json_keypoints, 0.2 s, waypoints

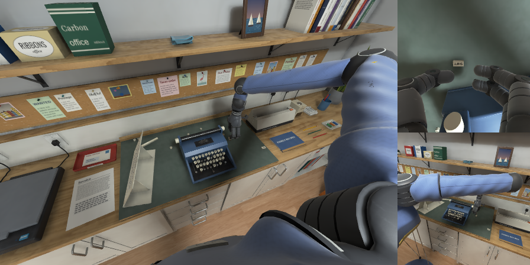R 703 -489 92, -1 1 -100, -97 25 1, 34, tips 0 -29 159, 15 27 160, -15 27 160. Base. Head -20 45. Camera 133 -37 804, 66 -24 -71, -34 -94 0
{"arm": {"points": [704.0, -489.6, 212.4, 728.8, -495.5, 92.0, 676.6, -481.9, 92.7], "thumb": [0.0, -29.1, 158.6], "index": [15.2, 27.3, 160.1], "middle": [-15.2, 27.5, 159.9]}, "base": [0.0, 0.0, 0.000], "head": [-0.348, 0.785]}

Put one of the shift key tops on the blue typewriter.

{"arm": {"points": [715.1, -500.7, 189.0, 741.4, -504.4, 68.9, 688.6, -495.7, 69.0], "thumb": [0.0, -29.3, 158.7], "index": [15.2, 27.4, 160.0], "middle": [-15.2, 27.6, 159.8]}, "head": [-0.332, 0.781]}
